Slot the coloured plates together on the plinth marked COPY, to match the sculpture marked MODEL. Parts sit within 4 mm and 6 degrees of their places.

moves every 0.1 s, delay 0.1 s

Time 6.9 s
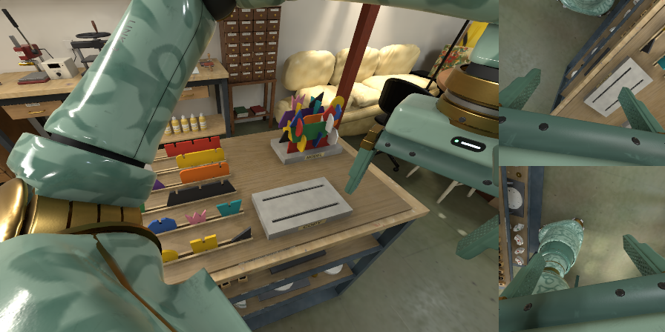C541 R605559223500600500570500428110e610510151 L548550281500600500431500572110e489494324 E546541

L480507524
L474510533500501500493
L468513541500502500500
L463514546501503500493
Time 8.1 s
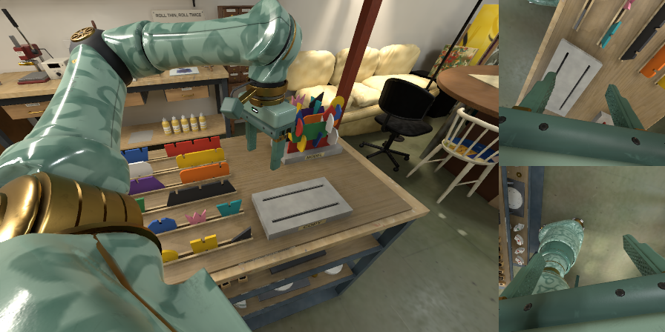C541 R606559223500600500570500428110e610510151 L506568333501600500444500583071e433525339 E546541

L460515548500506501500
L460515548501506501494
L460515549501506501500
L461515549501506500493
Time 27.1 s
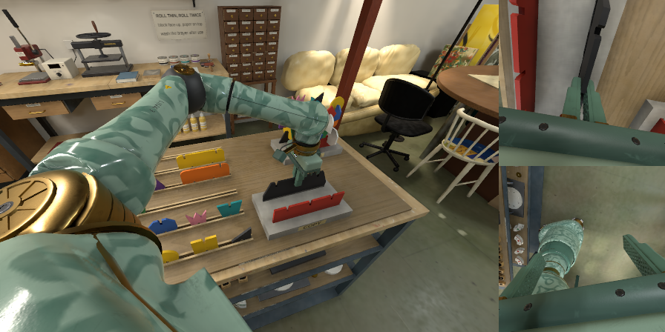C541 R606560223500600500570500428110e610510151 L540607350501600501471499596006e469535346 E546541

L500499500
hold
hold
L500500500499500502500
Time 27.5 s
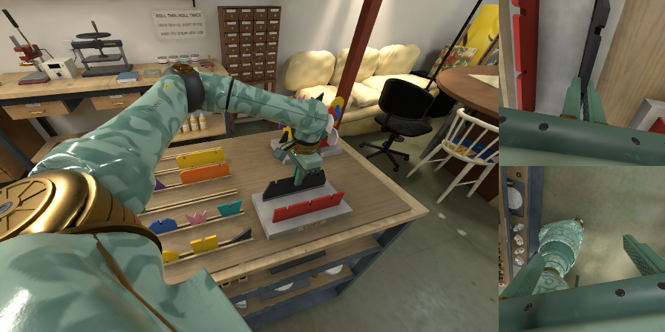C541 R606560223500600500570500428110e610510151 L540607350501600501471499596006e469535346 E546541

L500502500498500503500
L500503500499500502500
L500504500
L500503499
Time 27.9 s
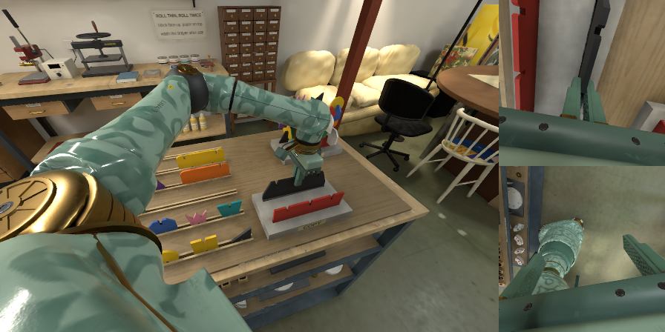C541 R606560223500600500570500428110e610510151 L540608350498600500471500596006e471535345 E546541

hold
L500501498
L500501498
L501502499
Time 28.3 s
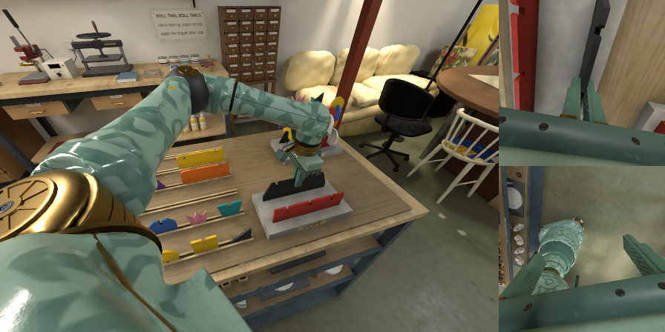C541 R606560223500600500570500428110e610510151 L540609350498600500471500596006e472536345 E546541

L501503501
L500504501
L499504500500500499500
L499504500501500498500
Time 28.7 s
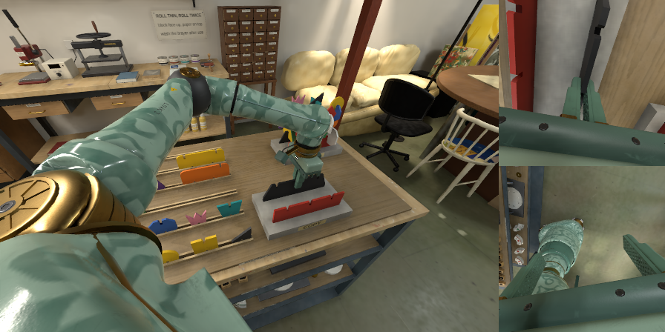C541 R606560223500600500570500428110e610510151 L540611350498600500471500596006e472537345 E546541

L499503499501500498500
L499503499
L499504500500500499500
hold
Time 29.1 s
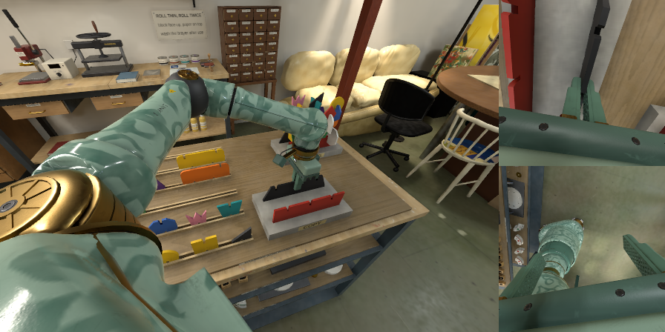C541 R606560223500600500570500428110e610510151 L540612350500600500471500596006e471537346 E546541

hold
L499501500500500500520
L499500500
hold
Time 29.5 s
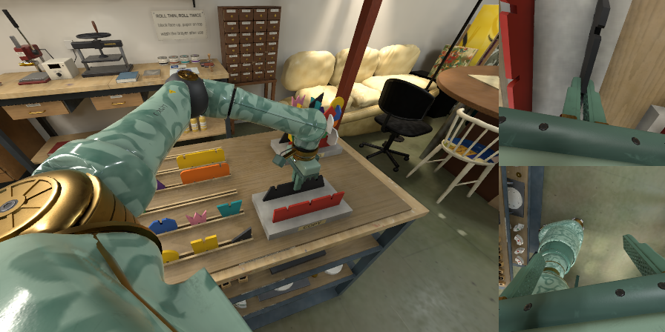C541 R606560223500600500570500428110e610510151 L540612350501600500471500596019e471538346 E546541

hold
hold
hold
L500491500
L499481500
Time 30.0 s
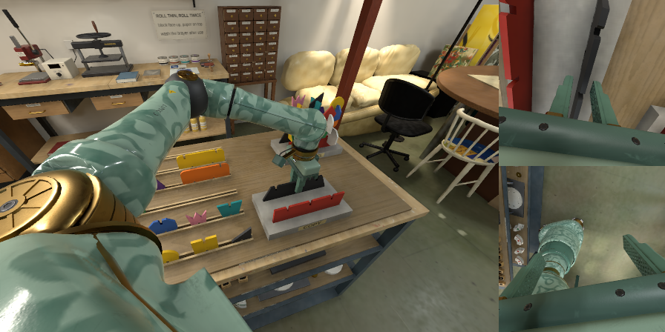C541 R606560223500600500570500428110e610510151 L540612350501600500471500596026e471538346 E546541

L498469500
L495460500
L485459502
L472464504
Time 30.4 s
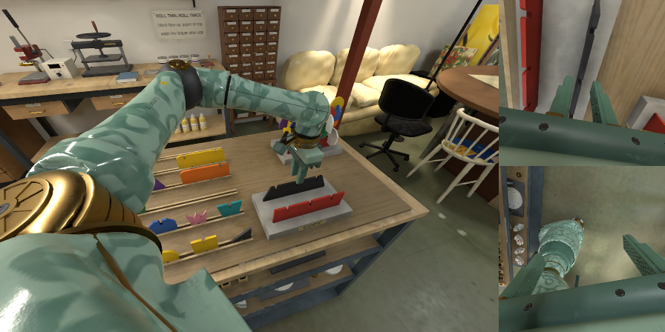C541 R606560223500600500570500428110e610510151 L538598350501600500471500596026e465530345 E546541

L456478507500500500500
L444491509
L438500509
L436502509500500501500
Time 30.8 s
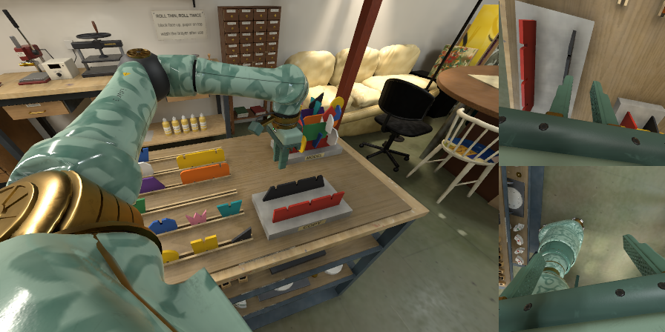C541 R606560223500600500570500428110e610510151 L519590353502600501471500596026e443530344 E546541

L435503509
L435504509
L436504509
L436503510
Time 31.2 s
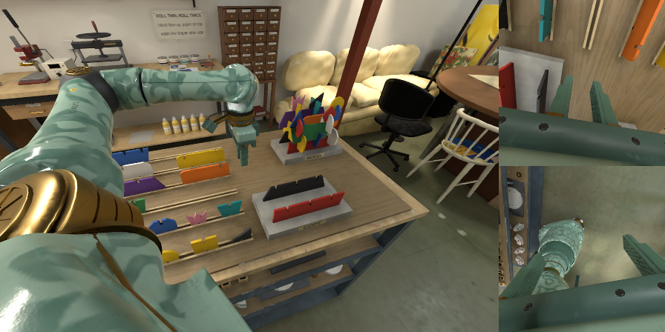C541 R606560223500600500570500428110e610510151 L492592357502600501471500596026e419537334 E546541

L436503509500499501500
L435503509
L436503509e469522466
L436503509e474523467
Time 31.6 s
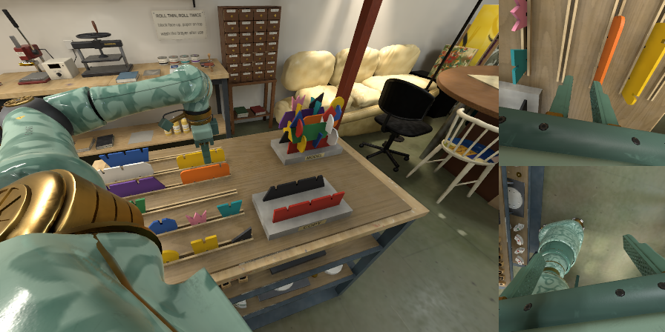C541 R606560223500600500570500428110e610510151 L465593361502600501471500596026e402546320 E546541

L436504508
L435504508
L436503508e486514474
L436503508e490514478
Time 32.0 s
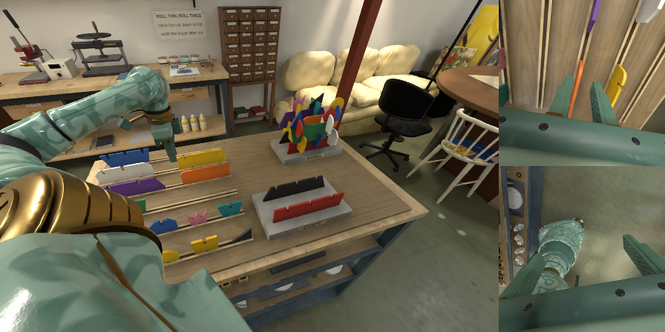C541 R606560223500600500570500428110e610510151 L438595365502600501471500596026e394554307 E546541

L435503508e493513482
L436503508e496511487
L437503508e499510493
L441505507500500501500e501509497
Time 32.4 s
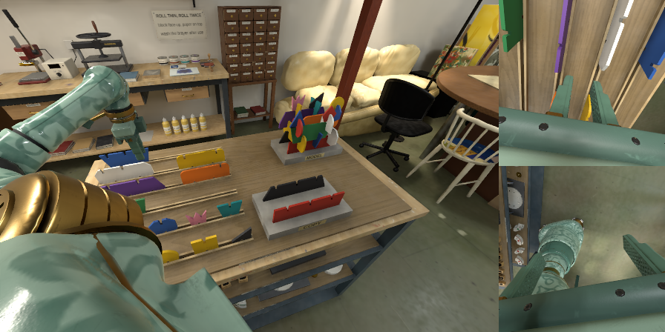C541 R606560223500600500570500428110e610510151 L415596369502600501471500596026e392558302 E546541

L452512506e503511499
L465520504e504513501
L480521502e504513500
L491517501
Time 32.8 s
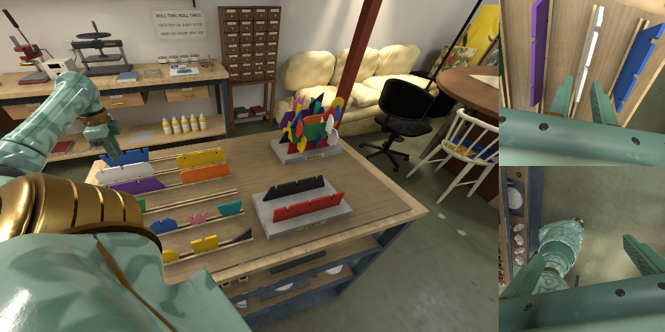C541 R606560223500600500570500428110e610510151 L394602372503600501471500596026e394564301 E546541

L497509500
L499503499
hold
hold
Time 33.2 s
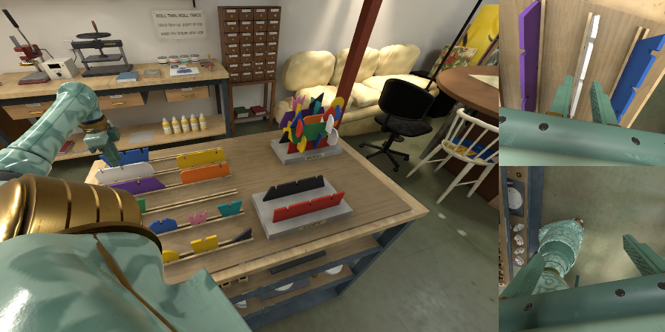C541 R606560223500600500570500428110e610510151 L393606372502600501471499596026e394565301 E546541

L501506500
L502512500500500500496
L502518500
L501522500e505514497
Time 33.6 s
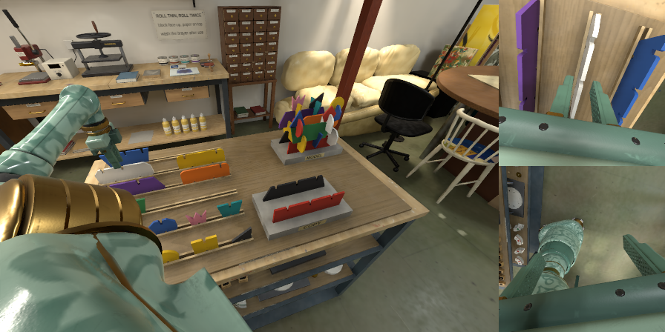C541 R606560223500600500570500428110e610510151 L393609372502600501471499596022e394567300 E546541

L500519499
L500514499
L500507500
hold
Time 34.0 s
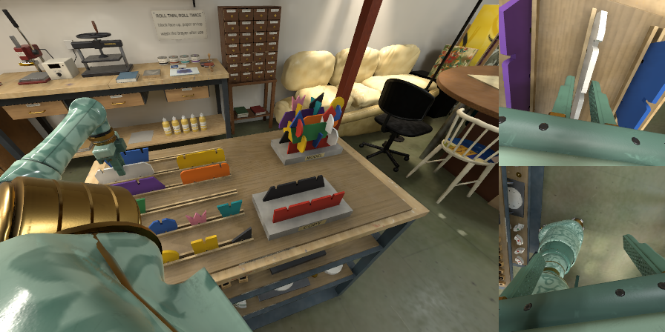C541 R606560223500600500570500428110e610510151 L394616372502600501471499596022e396571300 E546541

hold
L500499500500500500478
hold
hold
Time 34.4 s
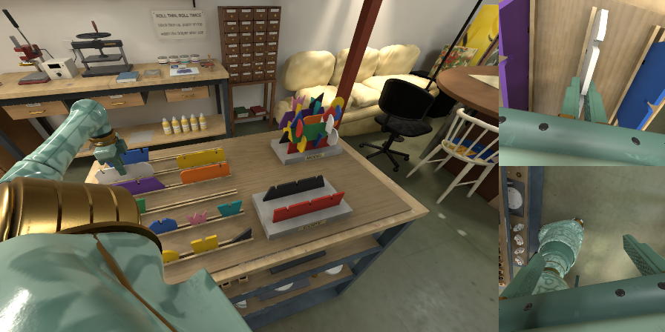C541 R606560223500600500570500428110e610510151 L394617372502600501471499596005e396571300 E546541

hold
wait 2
L500491499
L501482499
L504470499e495486502
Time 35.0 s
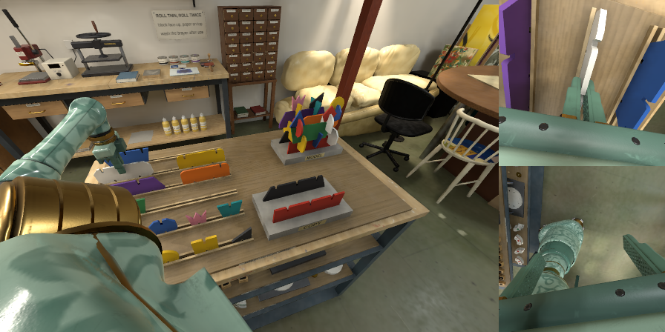C541 R606560223500600500570500428110e610510151 L394613372502600501471499596006e395569300 E546541

L509462499e495483503
L522462497500502500500
L536467496500505500500
L548478494500508500500
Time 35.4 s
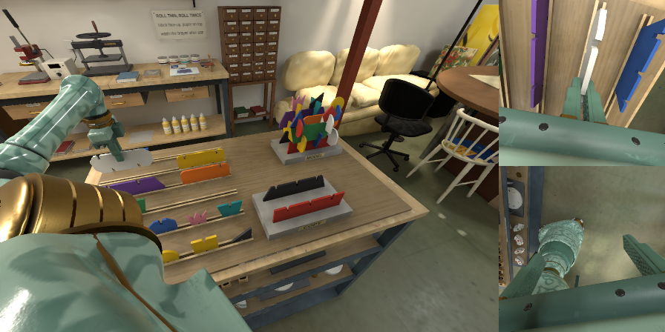C541 R606560223500600500570500428110e610510151 L403598370501600502474498597006e393561300 E546541

L556488492499510500500e500489506
L559494491499514499500e504494511
L559496492499517499500e506493515
L560496491500518499500e508492518
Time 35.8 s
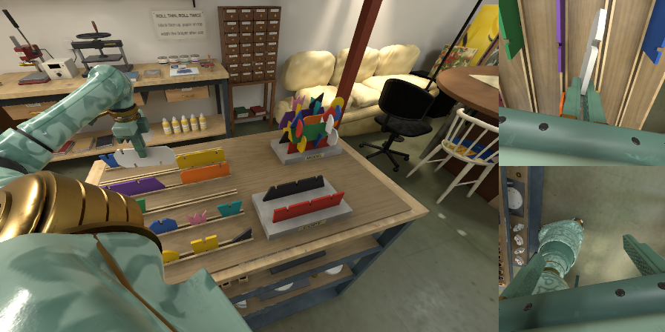C541 R606560223500600500570500428110e610510151 L424594367501600501490499600006e393558303 E546541

L560496491500519499500e510490521
L560495491500520499500e514486526
L560495491499520500500e517484529
L559496491499520500500e520481530
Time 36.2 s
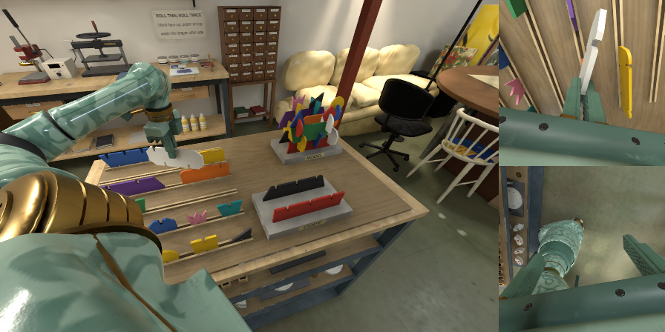C541 R606559223500600500570500428110e610510151 L449592363501600501519499598006e397553312 E546541

L560495491500520499500e525479531
L560495491500519499500
L560495492500519499500
L560496491500520499500
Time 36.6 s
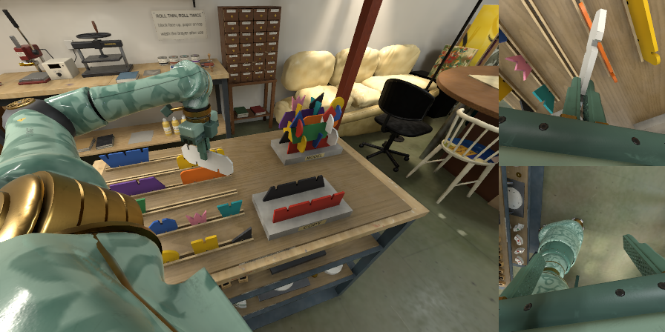C541 R606560223500600500570500428110e610510151 L477590359500600500549500587006e412541329 E546541

L560495491500520499500
L560495491500519499500
L560495491500519499500e550475521
L560495490500520499500
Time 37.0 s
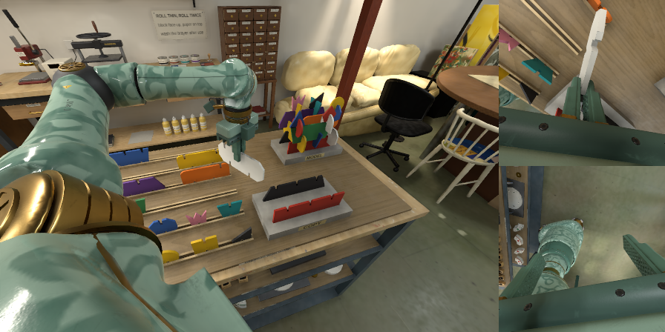C541 R606560223500600500570500428110e610510151 L502588355500600500572500570006e432530340 E546541

L560494491500520499500
L560495491500520499500
L560495490500519499500
L560495490501517498500
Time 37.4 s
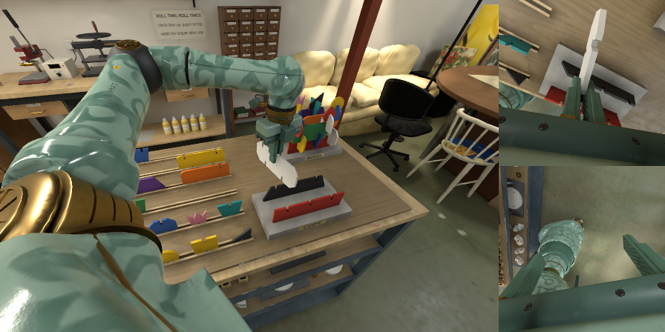C541 R606560223500600500570500428110e610510151 L528586351500600500589501546006e457524344 E546541

L559495491501514498500
L558496491500511499500
L553499492500507499500e552499490
L541507493500504499500e541502490
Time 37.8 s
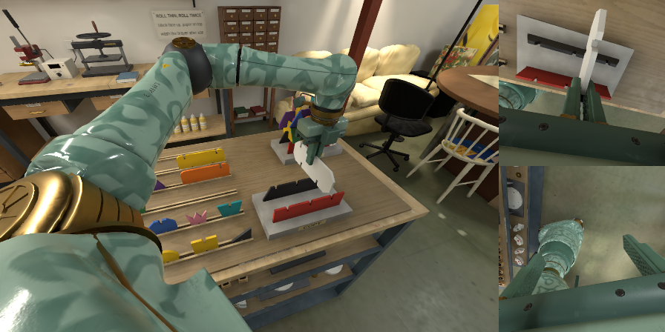C541 R606560223500600500570500428110e610510151 L552585347500600499595500531006e480524342 E546541

L527516496501502499500
L514518499
L505514500
L501507501
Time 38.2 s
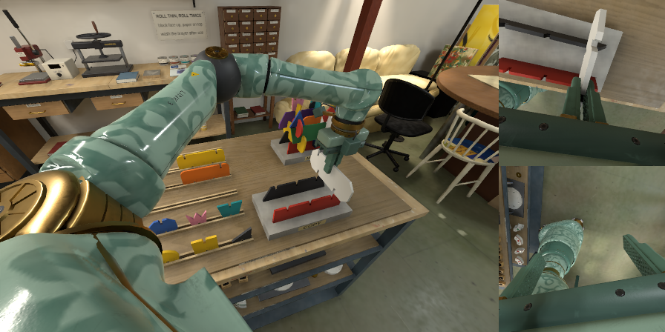C541 R606560223500600500570500428110e610510151 L559592346501600500596499529006e488527340 E546541

hold
hold
hold
L499500501
L499502502
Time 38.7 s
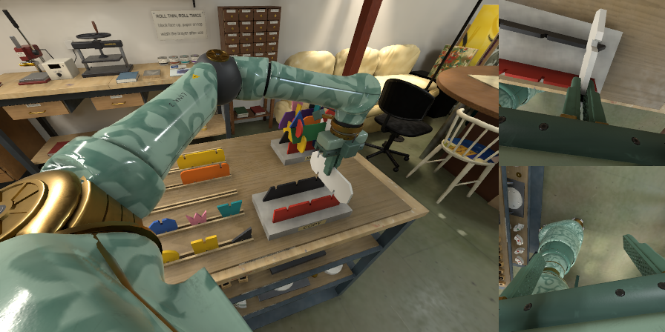C541 R606560223500600500570500428110e610510151 L560593346501600500596499529006e488528340 E546541

L499504502500500499500
L499505501
L500505499
L500505499
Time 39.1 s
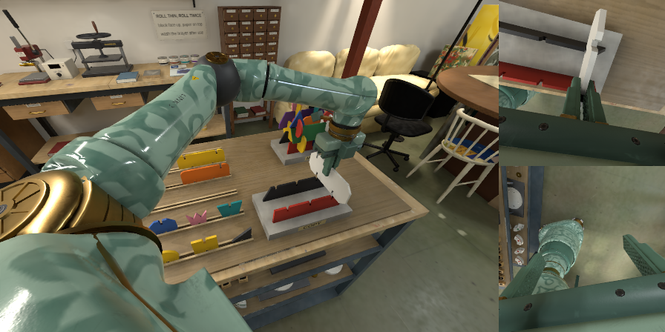C541 R606560223500600500570500428110e610510151 L559594347502600500596498529006e488529341 E546541

L500504500
L499504500
L499505499
L499505499
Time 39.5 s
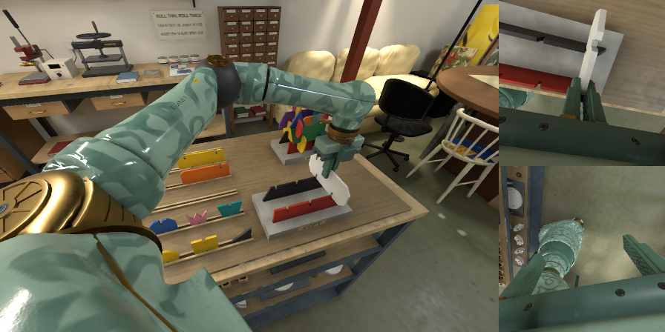C541 R606560223500600500570500428110e610510151 L559596347502600500596498529006e488530341 E546541

L500505500
L500505500
L500504500
L499504499
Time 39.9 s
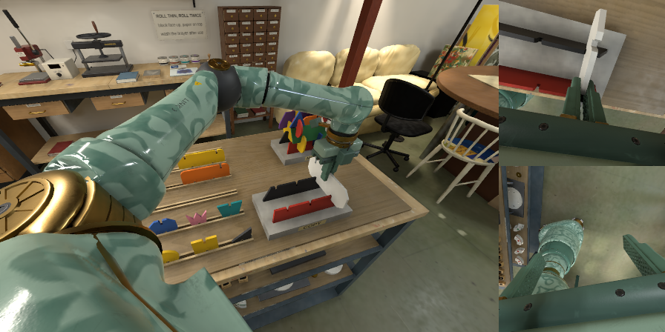C541 R606560223500600500570500428110e610510151 L559599347502600500596498529006e488532341 E546541

L499505499
L499505500
L500505500
L500504500
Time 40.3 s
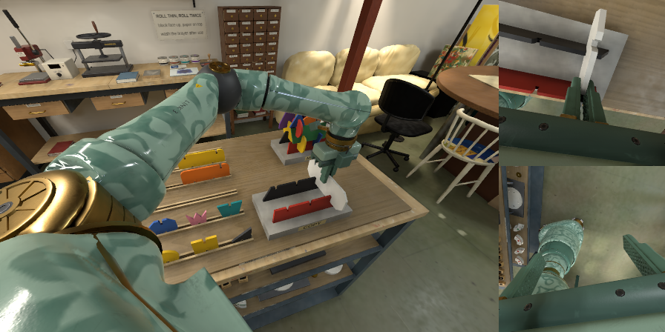C541 R606560223500600500570500428110e610510151 L559601347502600500596498529006e488533341 E546541

L499503499
hold
L499500500
hold
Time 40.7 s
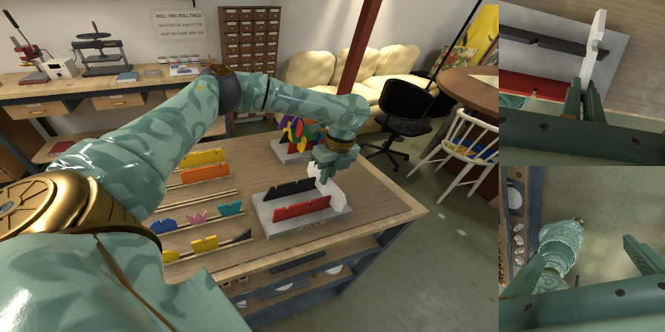C541 R606560223500600500570500428110e610510151 L559603347502600500596498529006e488534341 E546541

hold
hold
L500500499500500501520
L500499499
hold
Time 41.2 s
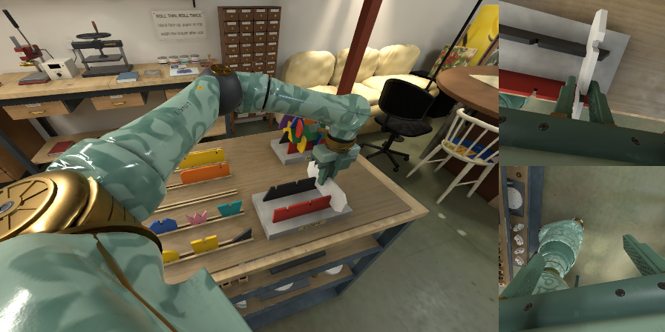C541 R606560223500600500570500428110e610510151 L559603346501600500596499529026e489534341 E546541

hold
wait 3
L499491500
L499480500
L498467501
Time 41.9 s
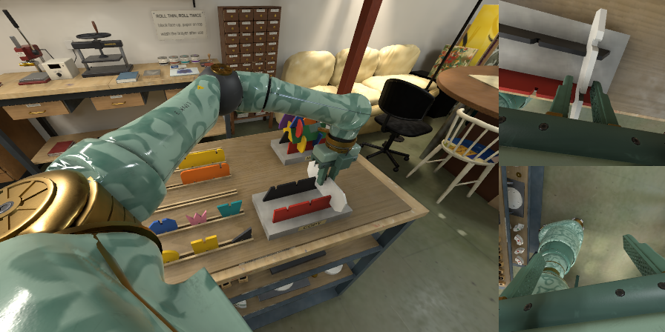C541 R606560223500600500570500428110e610510151 L559600347501600500596499529026e488532341 E546541

L495459501
L484460504500499500500
Re500501500 L471467508500497500500e470479504
L456481512500495500500e456487507
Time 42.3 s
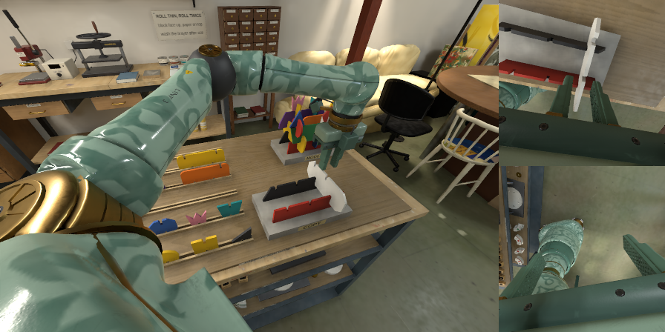C541 R606560223500600500570500428110e610510151 L556586347501600501595499530026e484525341 E546541

L445494514500492500500e447496508
L439502516500488500500e442503506
L437506517500485501500e442506502
L437508517499482501500e442507497
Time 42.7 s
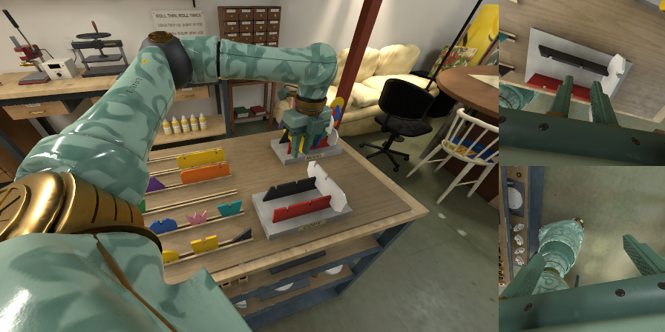C541 R606560223500600500570500428110e610510151 L531582354502600501590498543026e456523344 E546541

L436507517499481501500e443510493
L435507516500480501500
L436506516500480501500
L436506517500480501500
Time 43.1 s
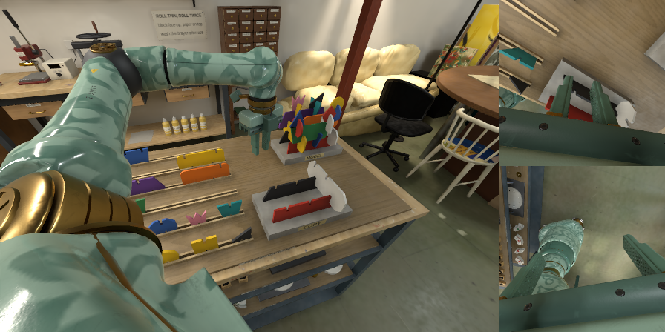C541 R606560223500600500570500428110e610510151 L505585361502600501575498567026e432529340 E546541

L436507517500480501500
L436507516500480501500
L436507516500480501500
L435507516500480501500
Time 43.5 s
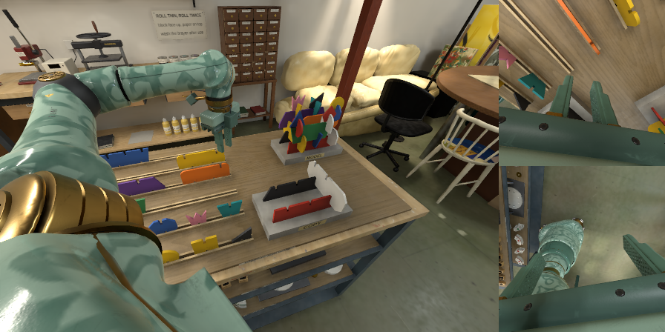C541 R606560223500600500570500428110e610510151 L478587368502600501552498585026e413539330 E546541

L436507516500480501500
L436507516499480501500e478522477
L436507516499480501500
L437507516500480501500
